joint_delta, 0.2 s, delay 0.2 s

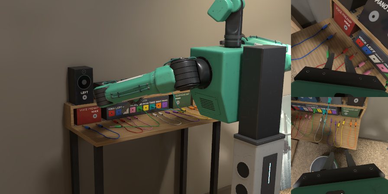R joints 86 86 -66 139 89 -80 35, 433 -332 283, 44 16 -88, 34 -94 0, 37. L joints 69 29 -81 100 34 -106 107, 653 184 90, 45 45 -77, 70 -71 0, 34. Torso joints 664. Base. Camera -1108 1249 632, 80 -55 -22, -56 -83 1

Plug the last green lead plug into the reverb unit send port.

R500500500499501499499500 L484534518511513442569500 T499 B500500500
